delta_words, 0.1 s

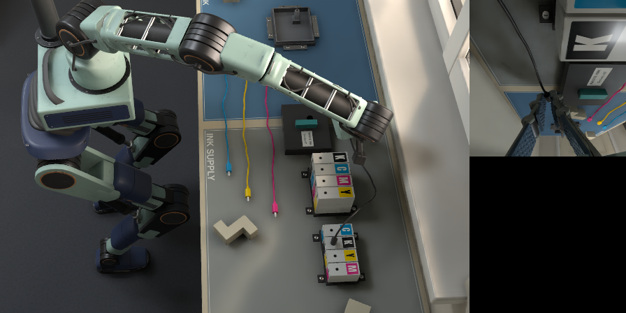R 262 1221 880, -3 80 60, -95 16 -25, 11. Base. Camera 1275, 0 84 54, 100 0 0

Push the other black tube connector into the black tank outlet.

R left 5 up 44 near 17 ccw 5 tipright 10 close 11
